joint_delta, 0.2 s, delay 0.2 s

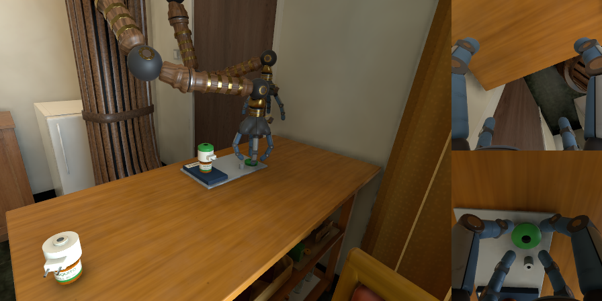R joints 21 39 -77 72 38 -84 112, 665 -27 42, 0 0 -100, 42 -91 0, 67, tips 0 -43 178, 44 0 179, 1 44 179, -43 0 179. L joints -2 11 11 103 -2 -114 81, 599 306 155, 0 0 -100, 0 -100 0, 195, tips 0 110 179, 110 0 179, 0 -110 179, -110 0 179. Torso joints 566. Base. Camera 953 -932 427, -39 85 -36, 90 43 4

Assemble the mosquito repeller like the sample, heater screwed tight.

R492496500477498520497499t500500500i500500500m500500499r500500500 L500500500499500501500500 T501 B500500500
